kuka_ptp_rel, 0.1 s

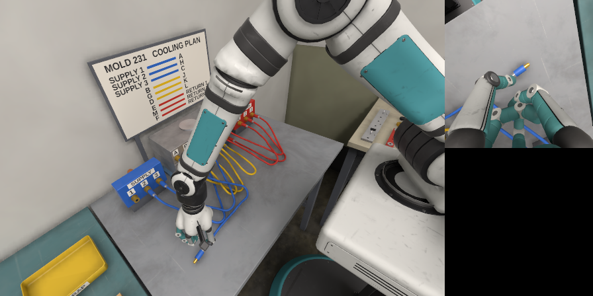R joints -36 41 111 17 24 12, 446 322 68, -2 13 -99, 99 16 0, 28, tips 0 -22 147, -14 4 119, 13 18 147, -13 18 147, 20 7 91. Torso joints 774. Base. Camera 140 459 678, 57 -53 -63, -73 -68 -9

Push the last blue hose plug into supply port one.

PTP_REL {A1 -0.31, A2 1.38, A3 -0.24, A4 0.83, A5 -1.12, A6 -0.60}
GRIP(28.7)
